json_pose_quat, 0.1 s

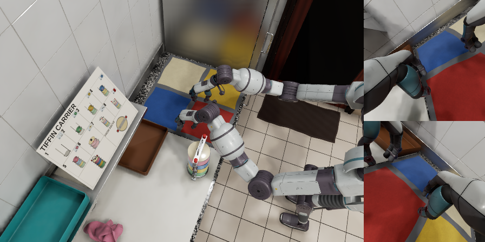R 916 -97 63, 0 1 -100, 96 26 0, 40, tips 22 28 153, 30 88 155, 6 88 154. L 915 106 75, 0 0 -100, -100 -4 0, 41, tips 21 -28 153, 30 -89 154, 6 -89 154. Base. Camera 622 889 1519, 20 -47 -86, -92 -39 0
{"right": {"position": [0.916, -0.097, 0.063], "rotation": [0.003, -0.607, -0.795, -0.001], "gripper": 0.040, "thumb": [0.022, 0.028, 0.153], "index": [0.030, 0.088, 0.155], "middle": [0.006, 0.088, 0.154]}, "left": {"position": [0.915, 0.106, 0.075], "rotation": [0.001, -0.720, 0.694, 0.000], "gripper": 0.041, "thumb": [0.021, -0.028, 0.153], "index": [0.030, -0.089, 0.154], "middle": [0.006, -0.089, 0.154]}, "base": [0.000, 0.000, 0.000]}

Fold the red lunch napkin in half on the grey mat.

{"right": {"position": [0.916, -0.097, 0.062], "index": [0.030, 0.089, 0.155]}, "left": {"position": [0.915, 0.106, 0.073], "rotation": [0.002, -0.720, 0.694, -0.003], "middle": [0.006, -0.089, 0.155]}}
